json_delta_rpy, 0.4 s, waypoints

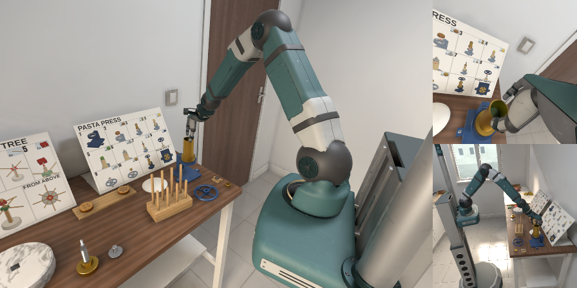R 606 -274 1077, 15 15 -98, 72 -70 0, 30, tips 15 15 124, 15 77 125, 6 44 74. Base. Camera 78 519 1528, 39 -80 -45, -88 -47 8

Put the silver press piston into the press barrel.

{"arm": {"position": {"x": -0.5, "y": 65.4, "z": 26.3}, "rotation": {"roll": 2.7, "pitch": -3.7, "yaw": 0.7}, "grip": 0.21, "thumb": {"thumb_x": 0.1, "thumb_y": 7.1, "thumb_z": 0.1}, "index": {"index_x": 0.0, "index_y": -6.7, "index_z": 0.0}, "middle": {"middle_x": 0.0, "middle_y": -0.2, "middle_z": -0.7}}}
